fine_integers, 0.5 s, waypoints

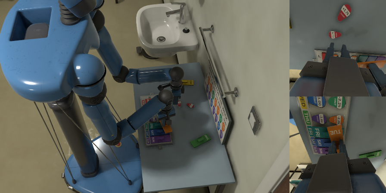R 391 -73 65, 0 0 -100, 97 24 0, 13. L 470 76 60, 0 -1 -100, -9 -100 1, 26. Base. Camera 243 -975 1440, 3 62 -78, 99 -10 -4
39072,-7329,6529,19352,24703,-36,1291,46979,7569,5966,31310,-1453,-47,2591,0,0,0

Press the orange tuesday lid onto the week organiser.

36504,3780,6019,5553,30916,51,791,52330,17709,5666,31300,-2111,59,2591,-2,6,4
